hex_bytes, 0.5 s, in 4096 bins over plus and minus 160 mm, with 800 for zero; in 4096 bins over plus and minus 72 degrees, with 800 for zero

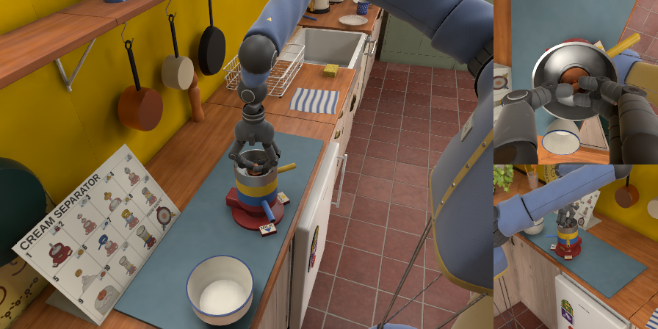R -7 702 818, 0 100 0, 99 0 -17, 3, tips 0 -16 159, 15 13 161, -15 6 158. Base. Camera 1819, -3 64 77, 100 5 0

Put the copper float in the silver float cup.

7D17F86837F1804800D6A80075E7FE8008B78098008CF80D800800800
